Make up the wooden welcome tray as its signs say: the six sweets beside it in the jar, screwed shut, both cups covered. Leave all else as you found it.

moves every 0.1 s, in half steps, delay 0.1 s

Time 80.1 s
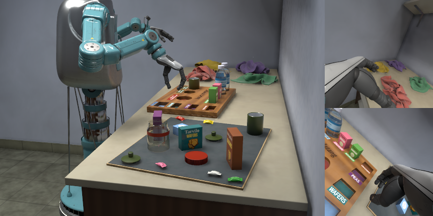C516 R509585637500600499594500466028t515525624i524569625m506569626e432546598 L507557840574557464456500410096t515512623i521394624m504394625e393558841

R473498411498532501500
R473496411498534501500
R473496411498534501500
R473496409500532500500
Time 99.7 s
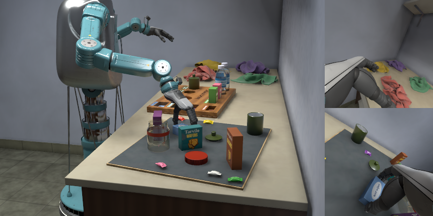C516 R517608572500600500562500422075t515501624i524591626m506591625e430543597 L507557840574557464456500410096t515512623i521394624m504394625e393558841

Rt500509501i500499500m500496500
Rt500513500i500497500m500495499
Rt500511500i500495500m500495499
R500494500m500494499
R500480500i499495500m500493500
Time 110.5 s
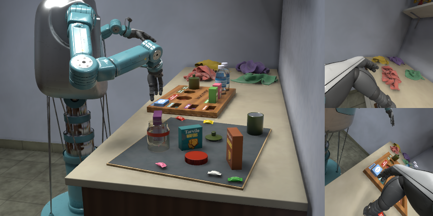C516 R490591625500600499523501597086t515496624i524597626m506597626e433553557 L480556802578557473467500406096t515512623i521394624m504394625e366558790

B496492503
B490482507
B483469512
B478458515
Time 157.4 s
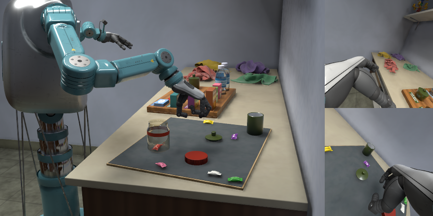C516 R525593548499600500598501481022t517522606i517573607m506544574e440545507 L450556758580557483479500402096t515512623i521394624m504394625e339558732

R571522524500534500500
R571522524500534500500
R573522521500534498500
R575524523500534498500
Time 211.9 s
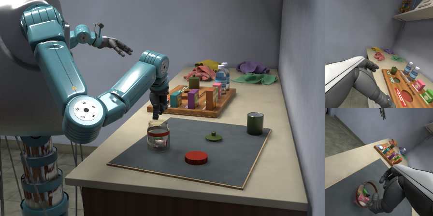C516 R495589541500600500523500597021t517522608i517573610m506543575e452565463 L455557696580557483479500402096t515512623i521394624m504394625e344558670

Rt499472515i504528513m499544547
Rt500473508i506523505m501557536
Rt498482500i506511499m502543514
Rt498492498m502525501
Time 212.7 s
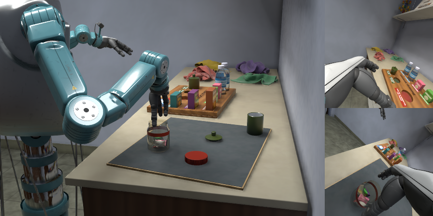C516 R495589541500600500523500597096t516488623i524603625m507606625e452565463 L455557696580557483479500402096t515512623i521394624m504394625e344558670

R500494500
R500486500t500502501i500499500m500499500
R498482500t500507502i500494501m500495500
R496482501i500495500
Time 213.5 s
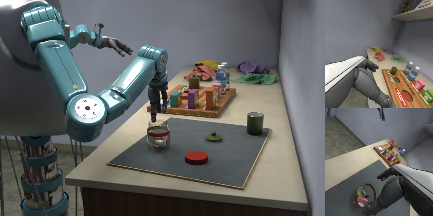C516 R494585541500600500523500597088t516494625i523595627m507599625e453564463 L455557696580557483479500402096t515512623i521394624m504394625e344558670

Rt500504500m500498500
R500510500t499500500i501504498m499500500
R500528500i501503498m500501500
R500546500i501503498m500501500
R500556500i500504498
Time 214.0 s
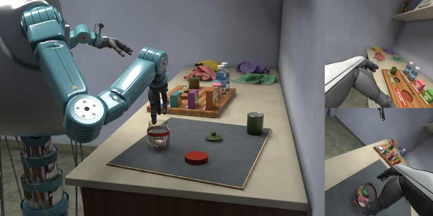C516 R494588541500600500523500597087t515495625i524595627m506599625e452564463 L455557696580557483479500402096t515512623i521394624m504394625e344558670

R498552500i500504498
R500538500i500505498
R500520500t500504501i500506498m500497500
R500508500t500511502i500503499m500494500
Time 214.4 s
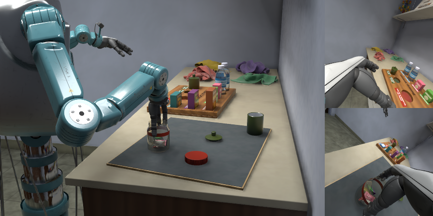C516 R494598541500600500523500597088t515494625i523595627m506599625e448567463 L455557696580557483479500402096t515512623i521394624m504394625e344558670

Rt501516502i500499500m500492500
Rm500493500
Rt500490498i501507498m500497500
Ri501511497m500495500
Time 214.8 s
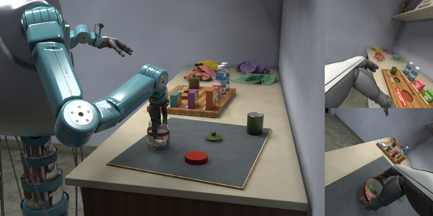C516 R494599541500600500523500597071t515506627i523593628m506591625e447567463 L455557696580557483479500402096t515512623i521394624m504394625e344558670

Rm500495500
Rm500495500
Rm500495500
Rt500499500m500495500
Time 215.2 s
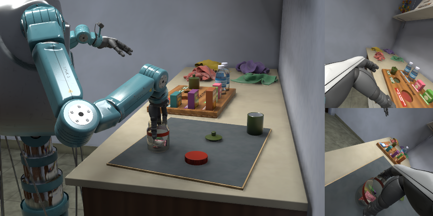C516 R494599541500600500523500597084t515495625i524601626m506586625e447567463 L455557696580557483479500402096t515512623i521394624m504394625e344558670

Rm500495500
Rm500495500
Rt500499500m500499500
Rt500506501i500499500m500498499
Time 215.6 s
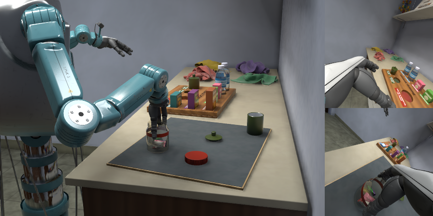C516 R494599541500600500523500597083t515493625i524601626m506581625e447567463 L455557696580557483479500402096t515512623i521394624m504394625e344558670

Rt500513502i500497501m500496499
Rt500517502i500495501m500493498
R500494500t500512502m500492499
R500484500t500510501i500498500m500490498
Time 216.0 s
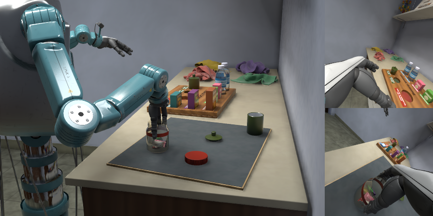C516 R494599541500600500523500597074t515499626i524597627m506581625e447567463 L455557696580557483479500402096t515512623i521394624m504394625e344558670

R500464502i500499500m500489498
R500446502
R500430500t499509501
R502418500e536482506
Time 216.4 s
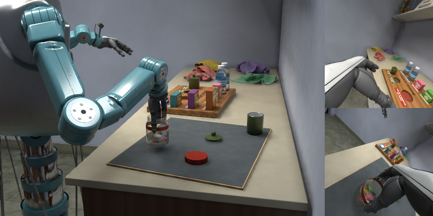C516 R494592541500600500523500597073t516500626i524594627m506581625e450565463 L455557696580557483479500402096t515512623i521394624m504394625e344558670

R500416500
R500422500500500500500
R500438500
R500456500
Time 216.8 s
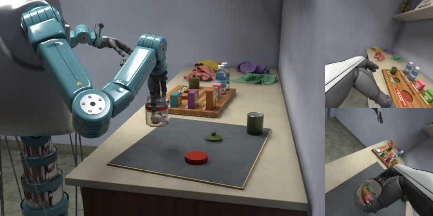C516 R494575541500600500523500597073t516500626i524594627m506581625e458561464 L455557696580557483479500402096t515512623i521394624m504394625e344558670

R500476500
R500490500
hold
hold
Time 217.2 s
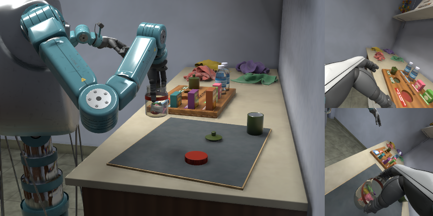C516 R494569541500600500523500597073t516500626i524594627m506581625e461558465 L455557696580557483479500402096t515512623i521394624m504394625e344558670

hold
B501503500
Rt498510500i500499500 B505508500
B509515500
B514522500
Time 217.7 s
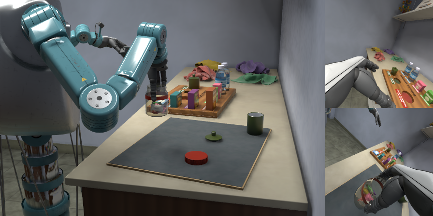C516 R495569543500600500523500597072t515500625i524594627m506581625e461558466 L456556698580557483479500402096t515512623i521394624m504394625e345558672

B518529500
R500500502t499511501i500499500m500488498 B521536500
B525542499
B528547499
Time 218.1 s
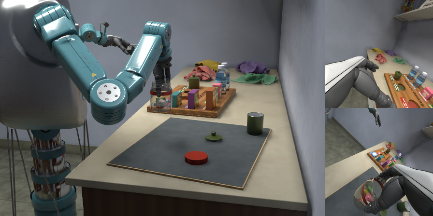C516 R499569559500600500523500597072t515500625i523593627m506581626e465558480 L459556714580557483479500402096t515512623i521394624m504394625e348558685

B531551500
B533554500
B534557500
B535558499
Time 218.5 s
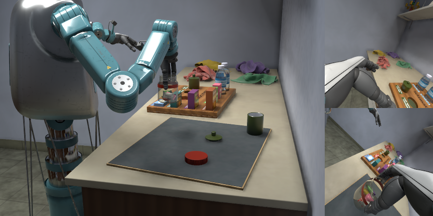C516 R505569585500600500523500597072t515500625i523592627m506580626e470558505 L466556741580557483479500402096t515512623i521394624m504394625e354558711

B535559499
B535559500
B534557500
B533555500
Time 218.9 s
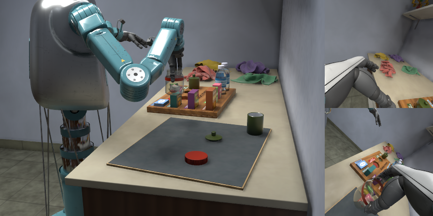C516 R511569615500600500523500597072t515500625i523592627m506580626e477558535 L473557770580557483479500402096t515512623i521394624m504394625e361558741

B532552499
B529548499
B526544500
B523538500
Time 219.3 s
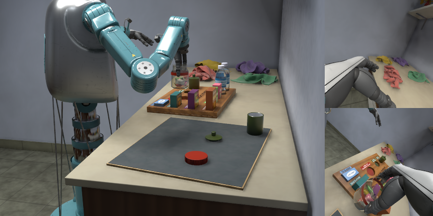C516 R518569640500600500524500597072t515500625i523592627m506580626e483558561 L479557796580557482479500402096t515512623i521394624m504394625e367558767

B519532500
Rt500512501 B515525500
B511518500
B507511500
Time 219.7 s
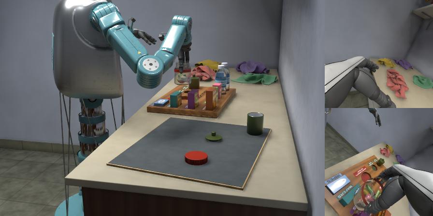C516 R521569655500600500524500597072t515500625i523592627m506580626e487558578 L483557811580557482479500402096t515512623i521394624m504394625e371558784

hold
hold
R500500500 B500500500
R500504512
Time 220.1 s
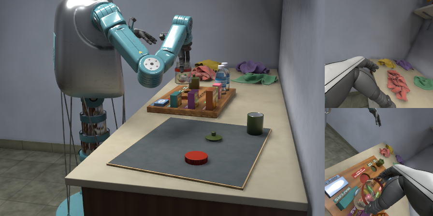C516 R522569657500600500524500597072t515500625i523592627m506580626e488558581 L483556813580557483479500402096t515512623i521394624m504394625e372558787

R503510528
R504518546
R505524560
R506530576502500500500
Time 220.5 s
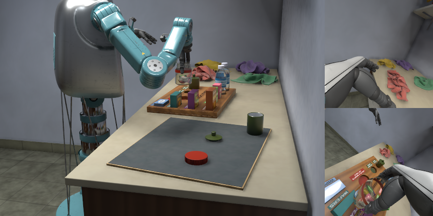C516 R522572664500600500524500597072t515500625i523592627m506580626e490560586 L483556813580557483479500402096t515512623i521394624m504394625e372558787

R507534584
R507542584
R506548578502500500500
R505556560
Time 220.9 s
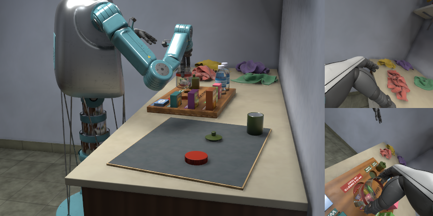C516 R524580682500600501524500597072t515500625i523592627m506580626e494566599 L483557813580557483479500402096t515512623i521394624m504394625e372558787

R503560540
R500552520
R499536506
R500518500
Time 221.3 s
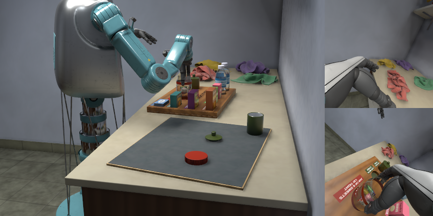C516 R524591689500600501524499597072t515500625i523592627m506580626e492570606 L483557813580557483479500402096t515512623i521394624m504394625e372558787

hold
R500500500
hold
R500500500
R500508502502500500500
R501516504504500497500
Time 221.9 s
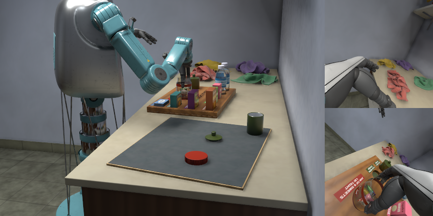C516 R524593689500600501524499597072t515500625i523592627m506580626e491571605 L483557813580557483479500402096t515512623i521394624m504394625e372558787

R500520502
R500522500
R500520500
R500516500
